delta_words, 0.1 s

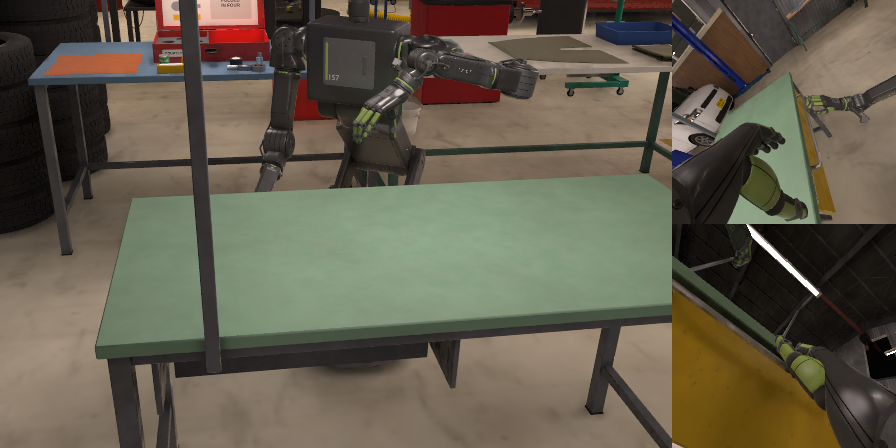R -190 832 1747, 15 11 -98, 2 -99 -11, 0, tips 65 95 80, 23 80 105, 5 81 108, -13 78 106, -36 112 97. L 109 599 1792, -7 100 -3, 91 8 40, 88, tips 15 5 124, 21 -98 126, 4 -98 125, -12 -98 121, -28 -99 105. Base. Camera 1529, 1 43 90, 100 -1 0

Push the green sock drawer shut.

R down 1 away 9 tipaway 1t500500500i500501500m499504504r500500500l504460498 L down 1 near 2t500501500i500500500m500500500l500500500 B500500500
